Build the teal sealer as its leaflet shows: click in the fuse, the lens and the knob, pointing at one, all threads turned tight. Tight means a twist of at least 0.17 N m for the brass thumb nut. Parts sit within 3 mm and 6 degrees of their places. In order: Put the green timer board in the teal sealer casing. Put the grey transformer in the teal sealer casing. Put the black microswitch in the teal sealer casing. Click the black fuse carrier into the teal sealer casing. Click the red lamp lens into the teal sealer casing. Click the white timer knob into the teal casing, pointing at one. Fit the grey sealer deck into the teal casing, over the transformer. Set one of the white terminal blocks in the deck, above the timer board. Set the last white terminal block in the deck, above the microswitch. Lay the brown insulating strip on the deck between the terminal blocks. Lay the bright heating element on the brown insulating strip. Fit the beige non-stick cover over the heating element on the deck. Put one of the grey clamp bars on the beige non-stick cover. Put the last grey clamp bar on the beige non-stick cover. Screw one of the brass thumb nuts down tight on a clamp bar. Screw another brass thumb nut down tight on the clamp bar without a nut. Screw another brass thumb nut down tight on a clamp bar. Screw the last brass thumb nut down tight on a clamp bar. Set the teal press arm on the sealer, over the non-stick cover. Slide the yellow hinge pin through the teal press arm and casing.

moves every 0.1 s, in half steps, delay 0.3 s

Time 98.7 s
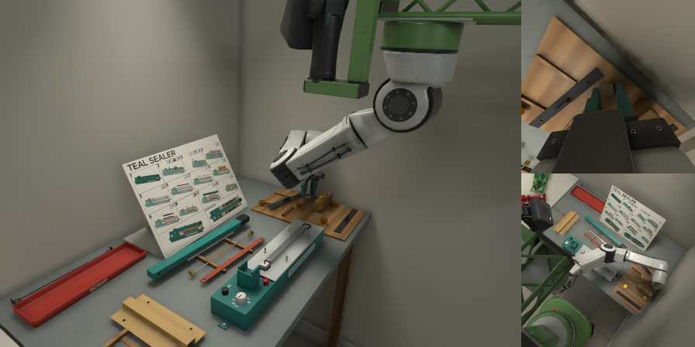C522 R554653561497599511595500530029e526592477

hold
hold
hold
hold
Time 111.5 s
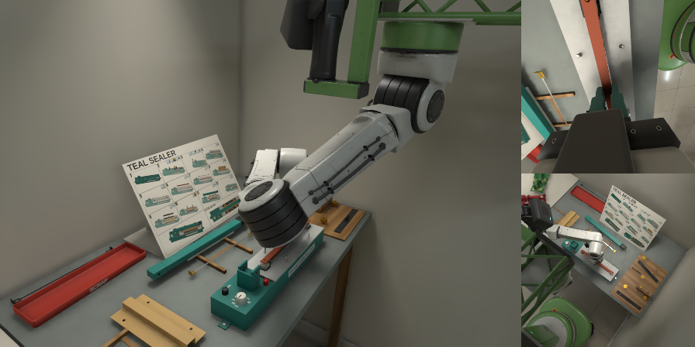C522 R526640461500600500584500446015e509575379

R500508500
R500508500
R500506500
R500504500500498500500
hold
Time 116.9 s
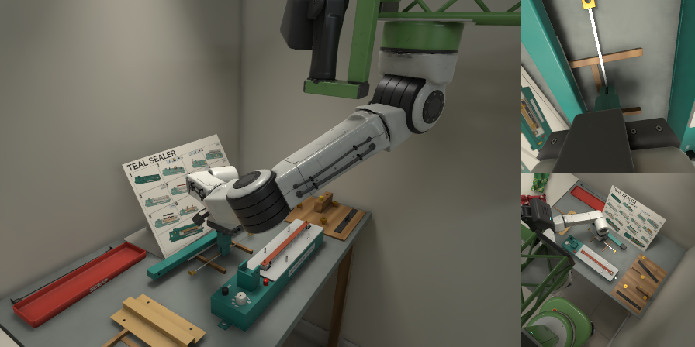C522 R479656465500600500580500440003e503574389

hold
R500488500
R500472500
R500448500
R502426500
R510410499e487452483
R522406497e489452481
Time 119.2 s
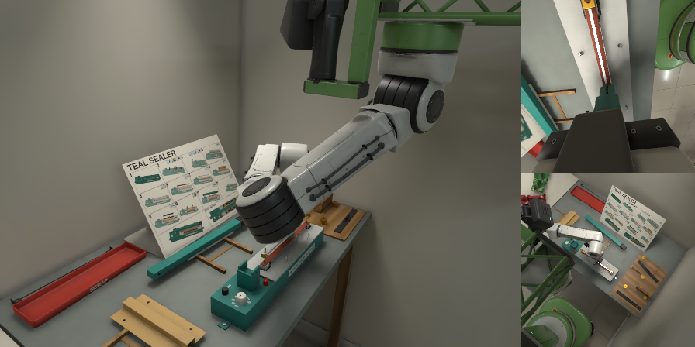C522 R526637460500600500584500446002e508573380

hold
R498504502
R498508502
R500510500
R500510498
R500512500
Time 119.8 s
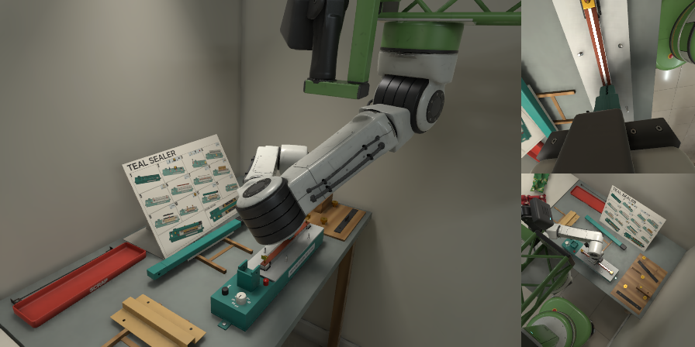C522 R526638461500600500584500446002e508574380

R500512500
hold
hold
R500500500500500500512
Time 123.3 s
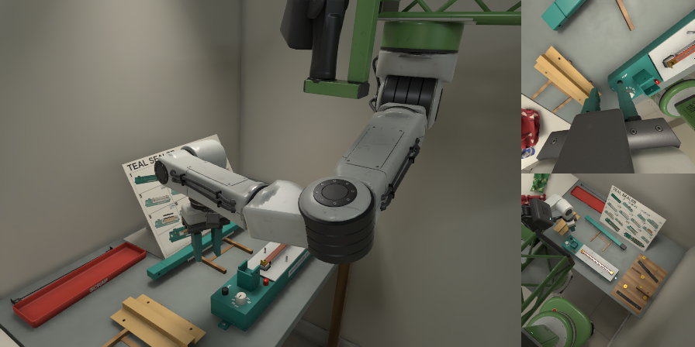C522 R473623412501600501586499551034e529562352

R437508444498462500500e483498511
R441518446498464502500
R454548459500474502500
R473578476500484500500
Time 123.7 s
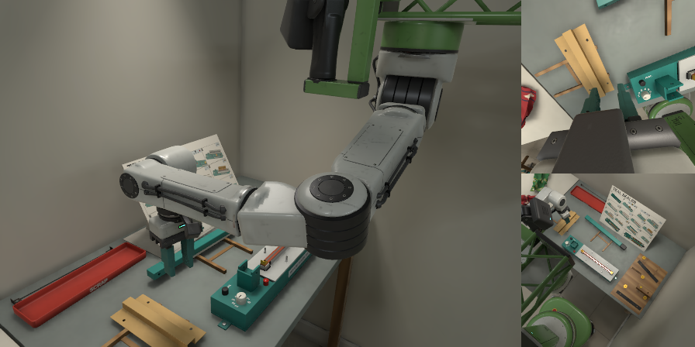C522 R460623400501600501568499573034e528560353

R488584491
R498570498
R500548500e502518508
R502528502500500502500
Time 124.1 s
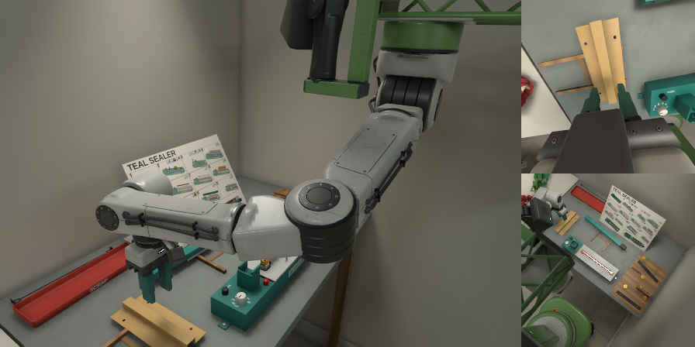C522 R451635393501600500555499584034e525565356

R500512500
hold
hold
hold
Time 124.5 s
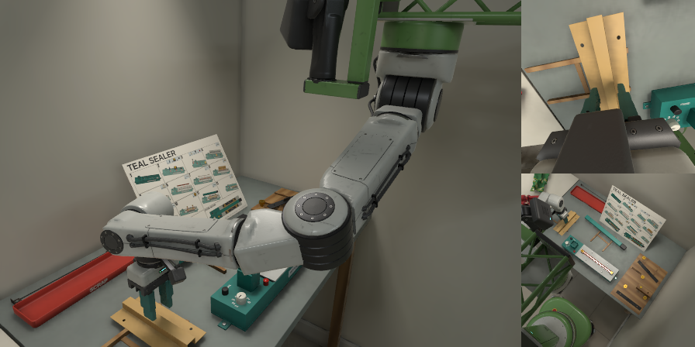C522 R451644392500600500555500584034e525570359

hold
R496510504
R492522508
R489534509
R492538508
R494534504
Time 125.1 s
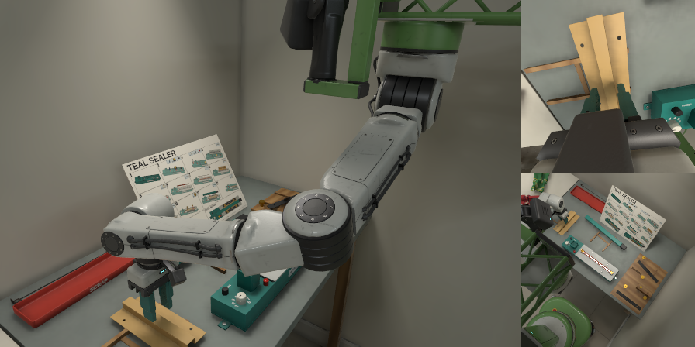C522 R451645393500600500555500584034e525570359

R498524502500500500466
R500512500
hold
hold
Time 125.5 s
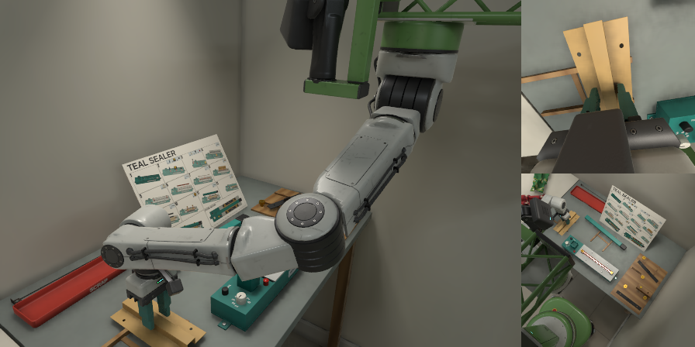C522 R449653394500600500555500584034e523574363

hold
hold
hold
hold
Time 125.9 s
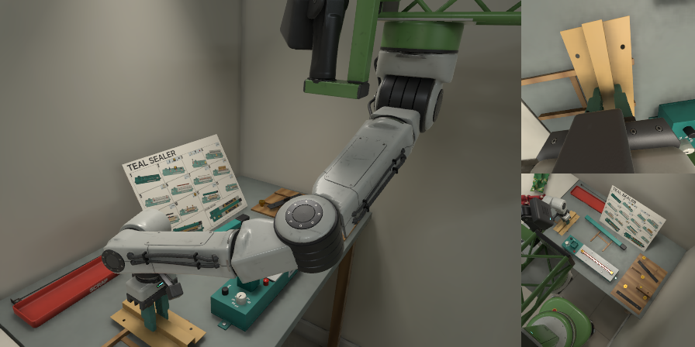C522 R449654394500600500555500584023e523575364

R500486500
R500468500
R500440498e501468480
R502416500e499456476
R506398502500502500500e500450474
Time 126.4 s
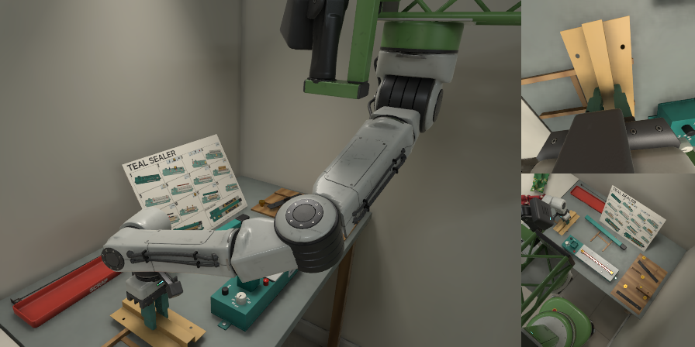C522 R449652394500600500555500584023e523574363

R511394511500506500500e502450474
R531406526500518498500e505458476
R550428543500528498500e511470479
R561460552500536500500e515484483
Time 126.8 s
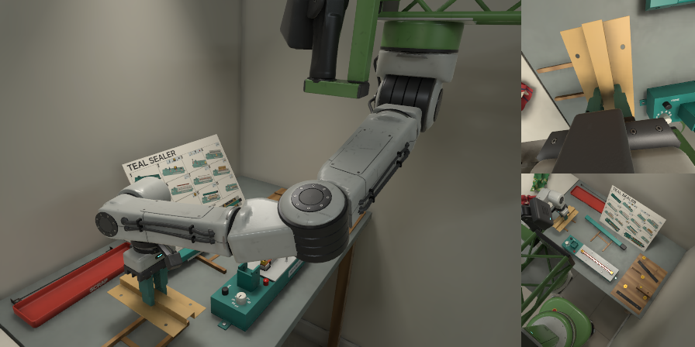C522 R450634395499600500556500583023e523566359

R567486556500538500500e515498489
R569500558500540498500e512504493
R569502558500540498500e506502496
R569500558500540498500
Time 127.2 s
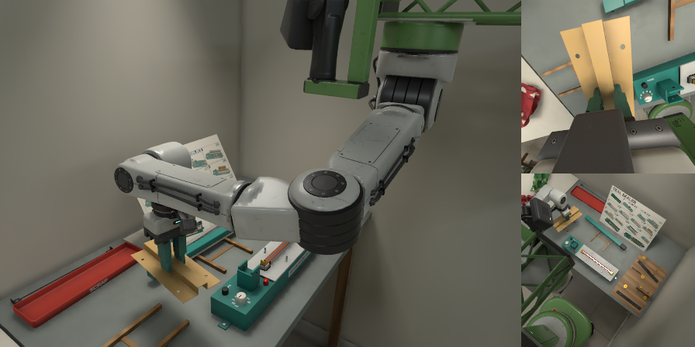C522 R460621403499600500572501569023e525559354

R569500558502538498500
R569500558502538498500
R567500558500540500500
R567498558500540500500
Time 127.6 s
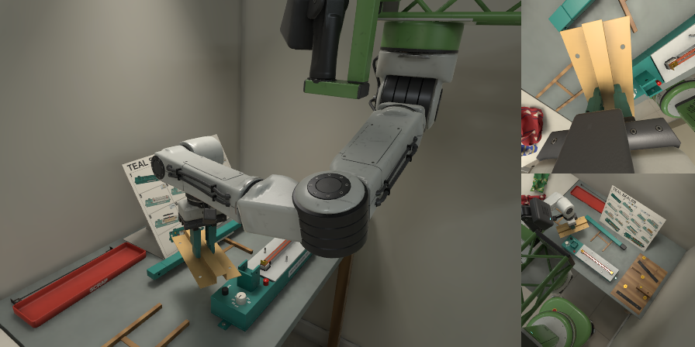C522 R474621416500600499589500546023e527560353

R567498558500538500500e481498513
R569498558500538498500
R569500558500540498500
R569500558500540500500
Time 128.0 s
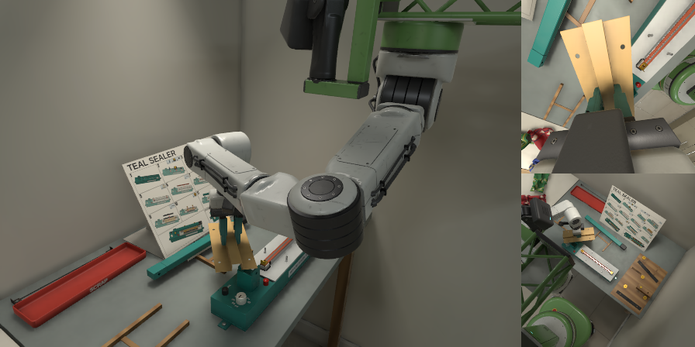C522 R489621428500600500598500518023e526561354

R567500558500538500500
R567500558500538500500
R567500556500540498500
R569498556500540498500
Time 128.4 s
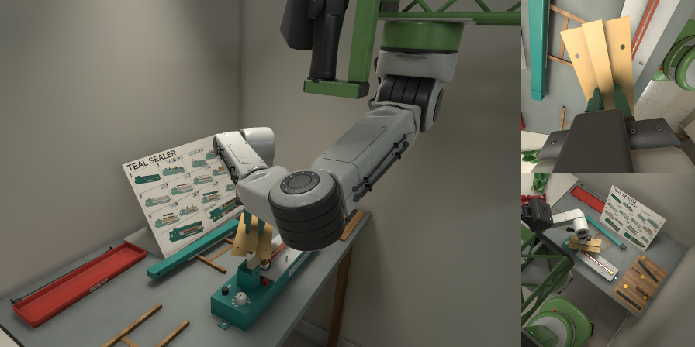C522 R503621441500600500599500489023e520562359

R567502556502538500500
R559524552502534500500
R550548543500528500500
R529562526500516500500
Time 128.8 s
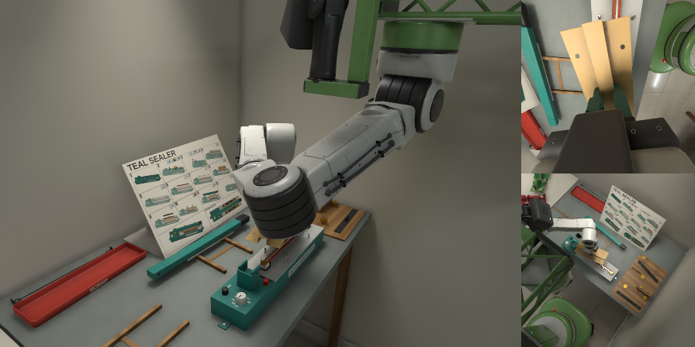C522 R517621453500600500592500461023e511564369

R512564509
R502548500
R500530500
hold
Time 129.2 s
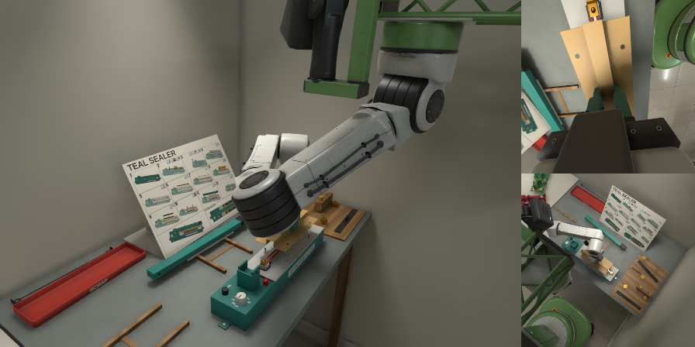C522 R526632461500600500584500446023e506570380

R500504500
hold
hold
hold
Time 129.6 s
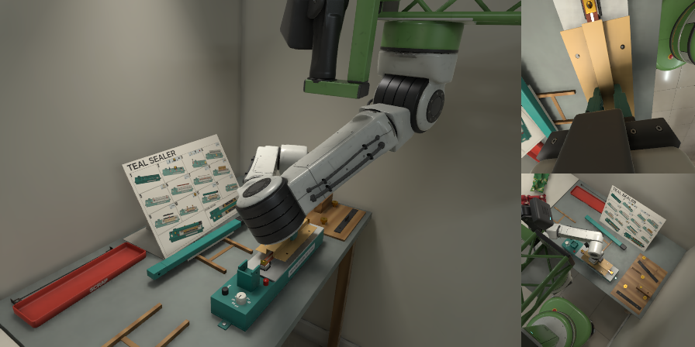C522 R526638461500600500584500446023e508574380

R500502498
R500508498500502498500
R500510500
R500508500
R500508500
R500508500
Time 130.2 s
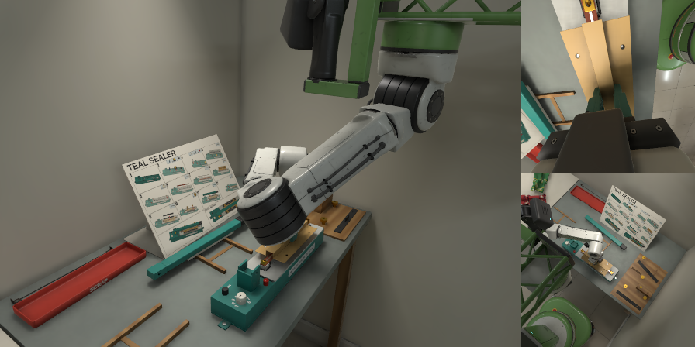C522 R526639460501600500584500446023e508574379

hold
hold
hold
R502506500
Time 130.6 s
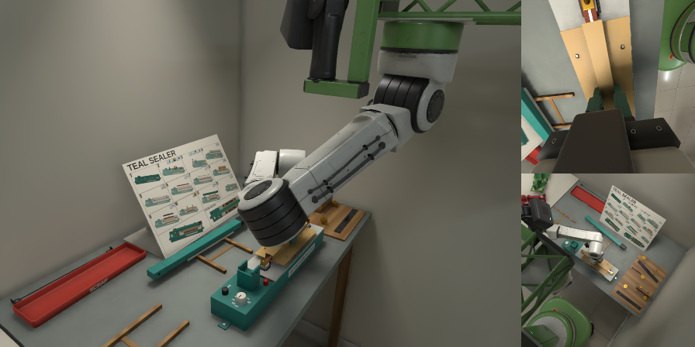C522 R526641460501600500584499446023e509574379

R502512500
R500514500
R498510500
R500506500
hold
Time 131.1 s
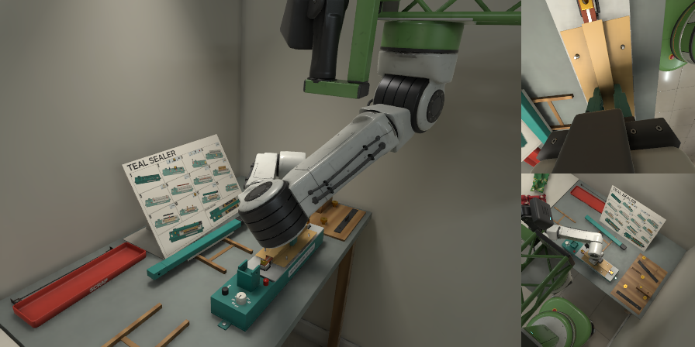C522 R526643461501600500584499446023e509575380

hold
hold
R500502500500500500510
R500502500500500500509
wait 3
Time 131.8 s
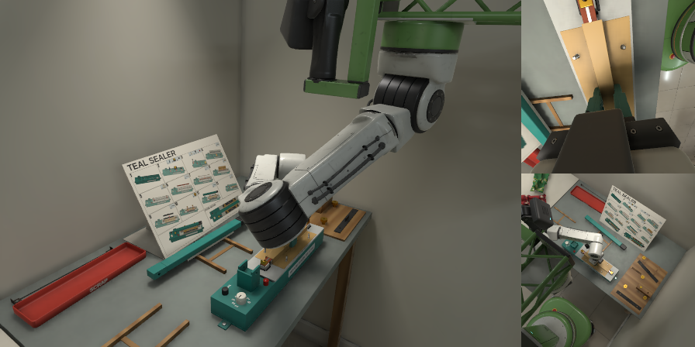C522 R526644461500600500584500446023e509575380

hold
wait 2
R500486500
R502468500
R504442502
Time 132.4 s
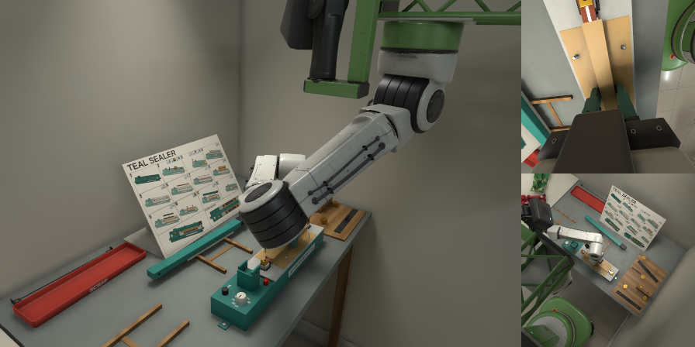C522 R526644461500600500584500446032e509576380

R509426511500500500494
R534440534
R563468562
R578490577e469542624
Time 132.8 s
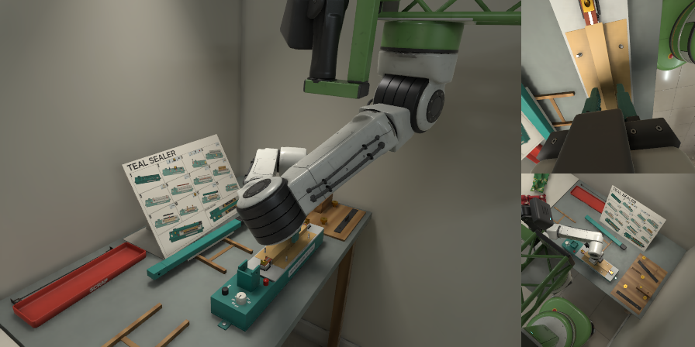C522 R526637461500600500584500446032e508573380

R582496579e464522640
R582498579e465502650
R581500581502498500500e479500653
R582500579e493496652
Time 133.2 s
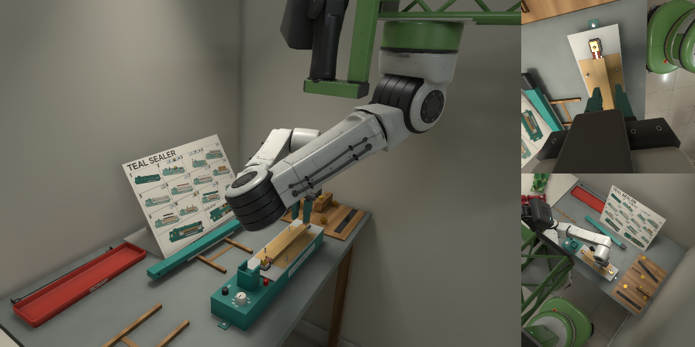C522 R537629472500600500584500446026e501577398

R582500579e509496651
R579500581e528508640
R582500579e543514629
R582498577e543492627
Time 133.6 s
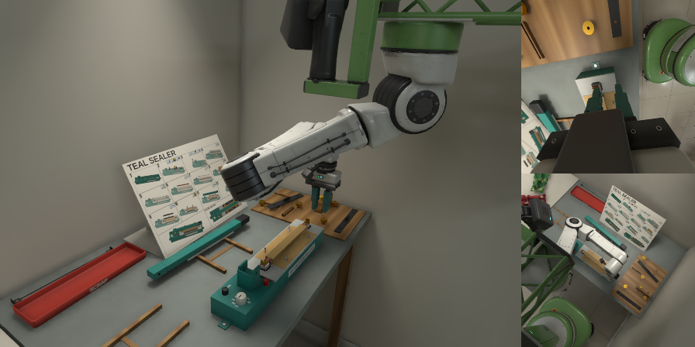C522 R554629489500600500585500447026e496577430

R580502577e547484619
R568524570e551502589
R555550555
R530564532
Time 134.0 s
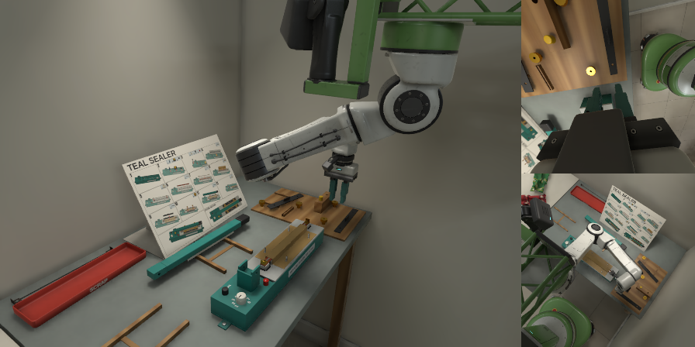C522 R571629506500600500585500447026e503578459

R509564511
R498548500
R498530500500500500500
R498514500
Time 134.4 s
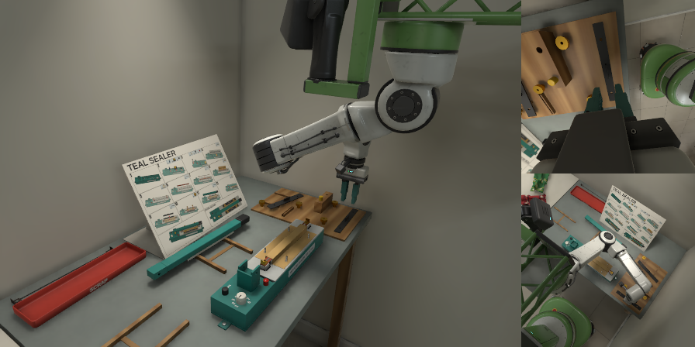C522 R583638517500600500585500447026e513581473

hold
hold
hold
hold
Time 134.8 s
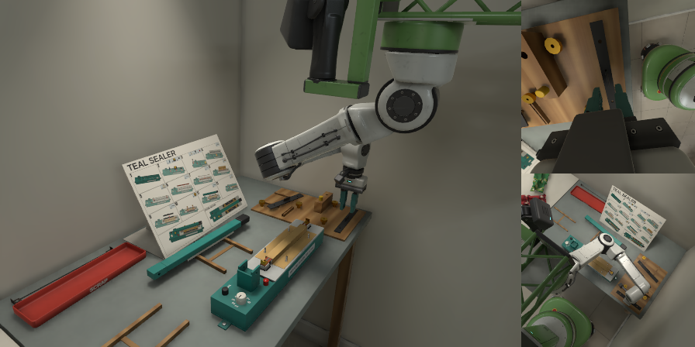C522 R583645518500600500584500447026e514584471

R504510504500500500490
R508524508
R509534511
R505538510
R504534506
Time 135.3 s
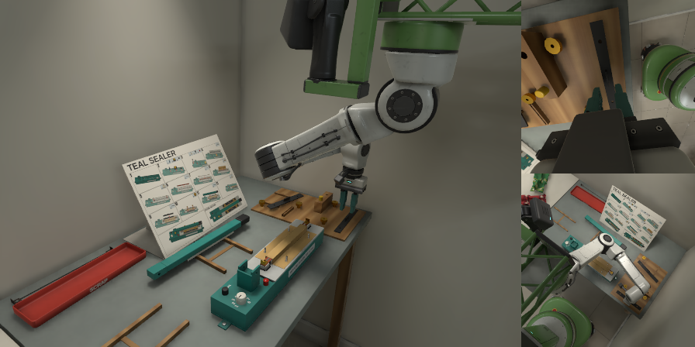C522 R583646518500600500585500447026e514584471

R502524502500500500484
R502512500
R500504500
Re496496502
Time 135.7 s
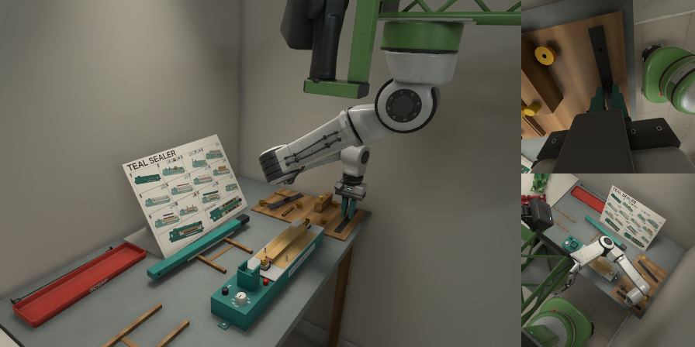C522 R584653520500600500585500447016e517587472

hold
hold
hold
R500488500
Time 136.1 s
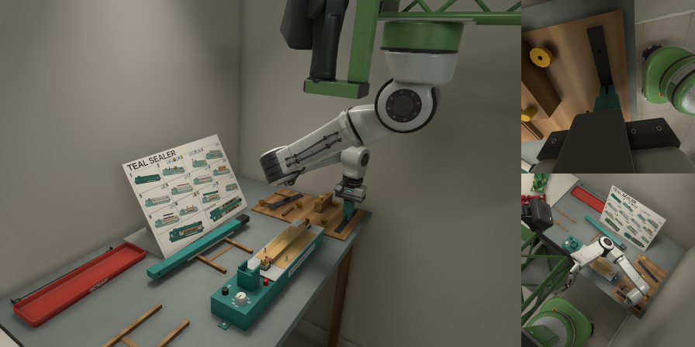C522 R584655520500600500585500447003e517587472

R500472500
R500442500
R498418498
R492402494e477458513
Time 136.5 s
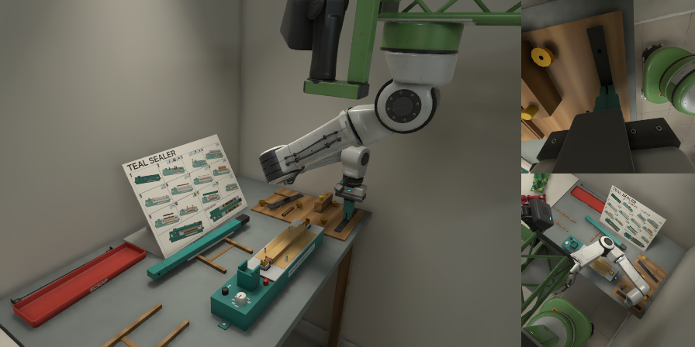C522 R584653520500600500585500447003e517587472

R481402483500500500500e470454504
R456424463
R433452444
R420478433
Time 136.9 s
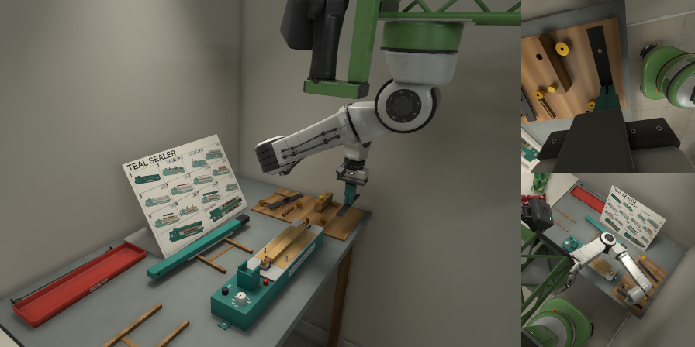C522 R583636519500600500584500447003e514581474

R416494429
R414500429e445478385
R412500429e451470379
R412500429e461468376
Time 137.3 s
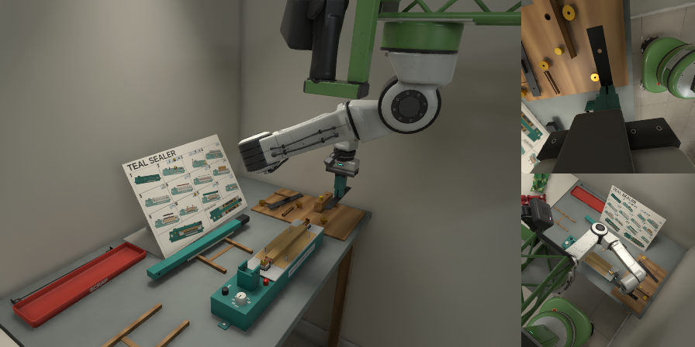C522 R569627507500600501585500447003e503575462

R414500429e469466370
R414500429
R414500429
R414500429
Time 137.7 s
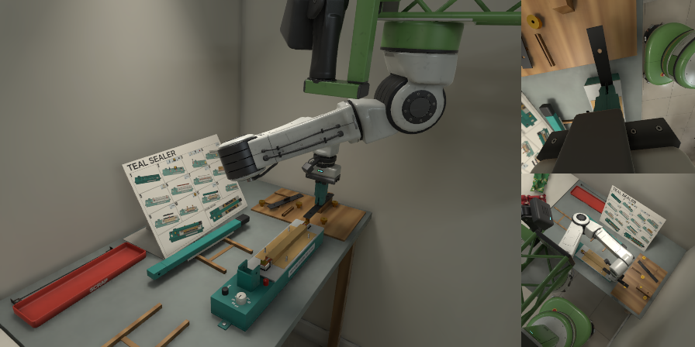C522 R550627492500600500585500447003e493570436

R416500429
R418504431
R423510437
R448530457
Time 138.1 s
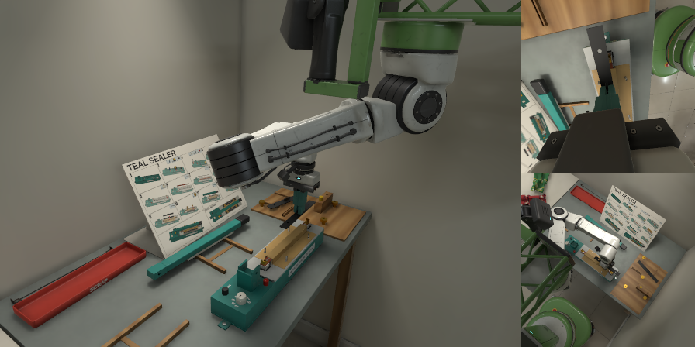C522 R532627476500600500585500447003e491562408

R475548481
R492544496
R498528500
R502512500
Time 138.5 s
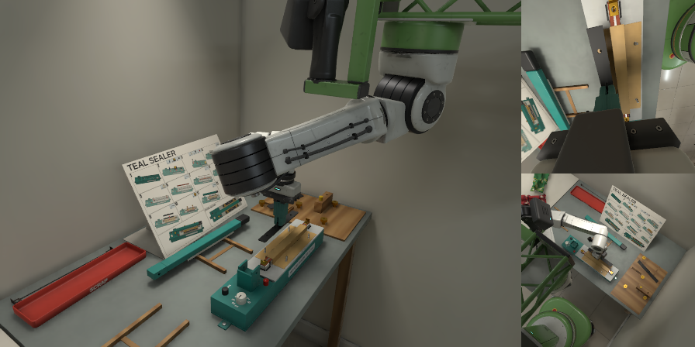C522 R519632465500600500585500447003e496556388

R502504500
hold
hold
hold
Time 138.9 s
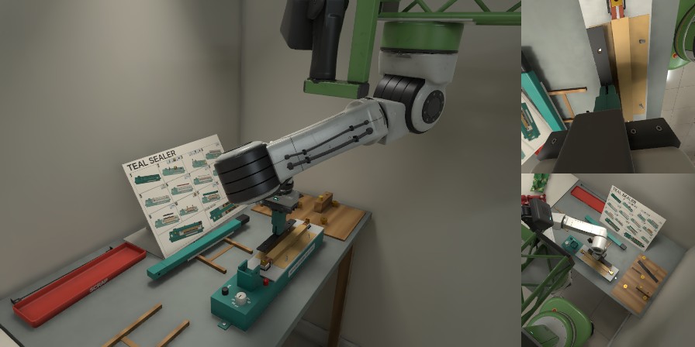C522 R519637465500600500585500447003e498560387

R500504500
R500508500
R500508500500502500500
R500508500
R500508500
R500508500
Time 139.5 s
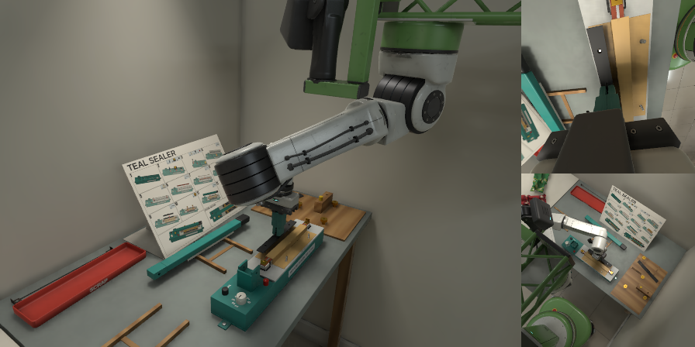C522 R519638465500600500584500446003e498560387

hold
hold
hold
R500504500
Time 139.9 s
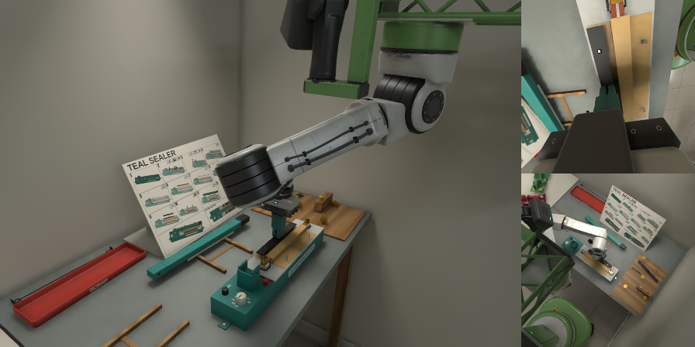C522 R519640465500600500584500446003e498561387

R500510500
R500512500
R500510500
hold
hold
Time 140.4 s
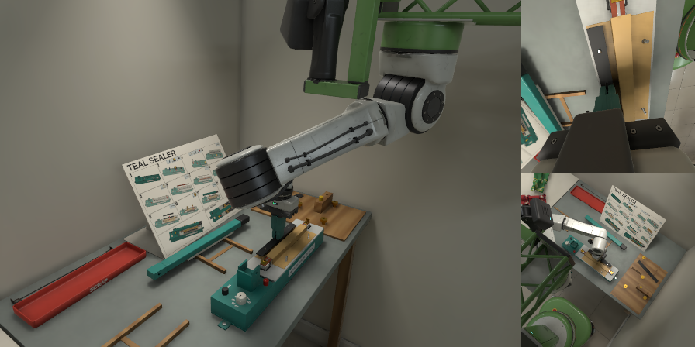C522 R519641465500600500584500446003e498562387

hold
R500500500500500500511
hold
hold
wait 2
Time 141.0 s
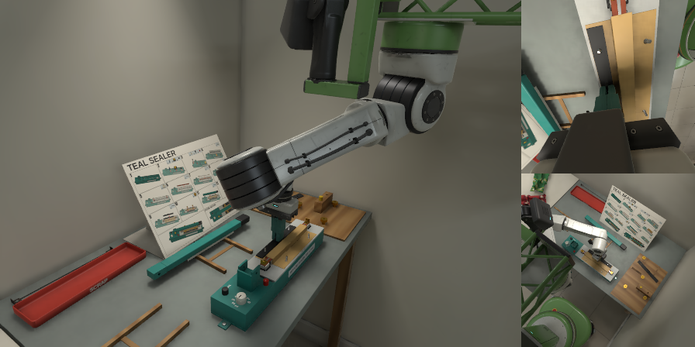C522 R519643465500600500584500446003e498563388

hold
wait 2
R500488500e496490500
R502472502500500500512e492480500
R502446508e488470505
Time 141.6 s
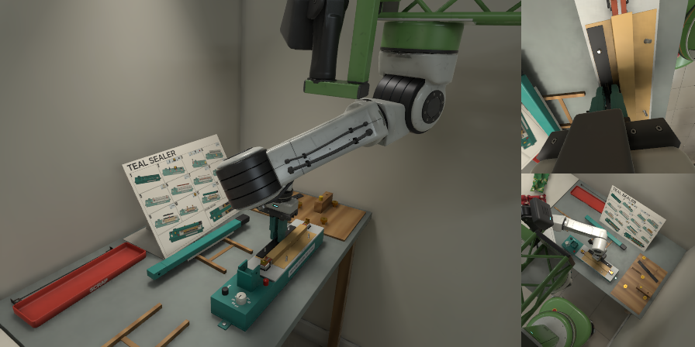C522 R518643465500600500584500446014e498563388

R505432522502502502500e481466519
R511452557502504504500
R517480591502506506500
R518496611504508508500
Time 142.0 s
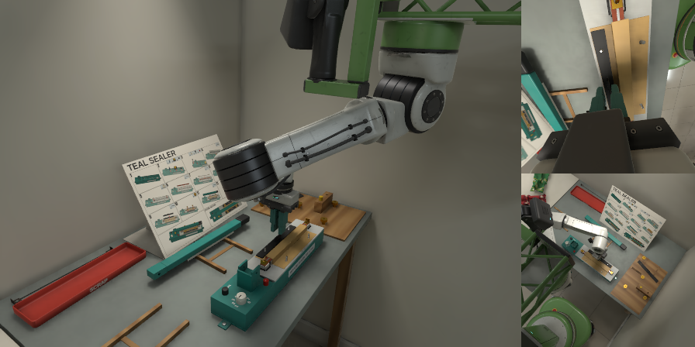C522 R519635466500600500584500446014e497559388

R518500611504508508500
R520500609504508508500
R520500611506508508500
R518498611506508508500e503504614
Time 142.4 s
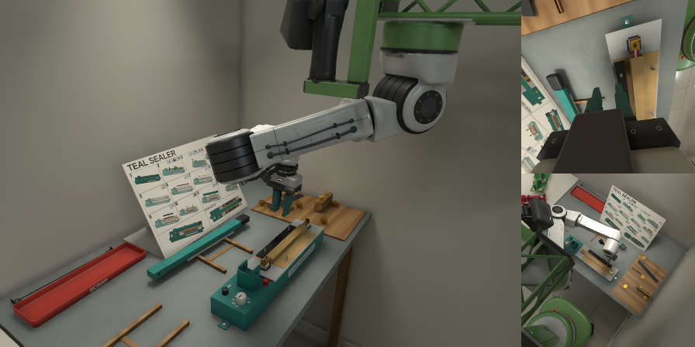C522 R522630485495600502581505442026e491559407

R518498611506508508500e509498613
R518498611506508508500e516498609
R520500609506508508500e522500603
R520498609506510508500e528496600
